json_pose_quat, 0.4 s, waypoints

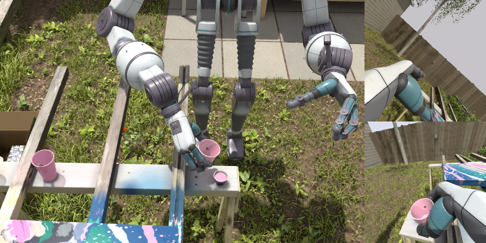R 708 -92 780, -1 60 -80, 100 -4 -3, 50, tips 22 19 153, 30 90 154, 6 90 154. L 777 175 1036, 64 -75 -17, -77 -62 -13, 119, tips 21 13 152, 30 -130 154, 6 -130 154. Camera 1498 -125 1747, -69 -4 -72, -5 100 0
{"right": {"position": [0.708, -0.092, 0.780], "rotation": [0.229, -0.688, -0.654, -0.214], "gripper": 0.050, "thumb": [0.022, 0.019, 0.153], "index": [0.030, 0.090, 0.154], "middle": [0.006, 0.090, 0.154]}, "left": {"position": [0.777, 0.175, 1.036], "rotation": [0.229, 0.672, -0.368, 0.601], "gripper": 0.119, "thumb": [0.021, 0.013, 0.152], "index": [0.030, -0.130, 0.154], "middle": [0.006, -0.130, 0.154]}}

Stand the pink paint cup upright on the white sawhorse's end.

{"right": {"position": [0.714, -0.101, 0.765], "rotation": [0.310, -0.584, -0.708, -0.248], "gripper": 0.035, "thumb": [0.021, 0.027, 0.153], "index": [0.030, 0.085, 0.154], "middle": [0.006, 0.086, 0.153]}, "left": {"position": [0.777, 0.175, 1.035]}}
